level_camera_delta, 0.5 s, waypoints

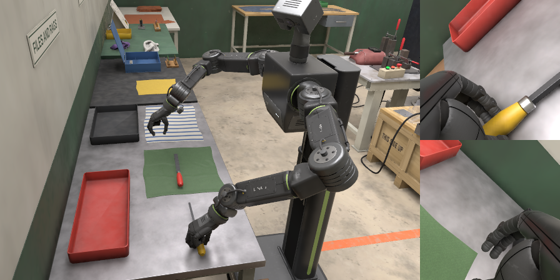R -202 721 1343, 0 100 0, -99 0 -16, 32, tips 13 17 104, 20 62 105, 5 62 105, -8 34 55, -18 33 50. L -13 806 788, 0 100 0, 98 0 20, 20, tips 13 -20 105, 20 -53 106, 5 -53 106, -9 -34 55, -18 -33 50. Base. Camera 822, 1 49 87, 100 -3 0

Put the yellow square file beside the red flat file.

R500500500t500500500i500500500m500500500r500500500l501500500 L497481505500500500483t502477492i498511496m499510494r500500497l501500496 B500500500
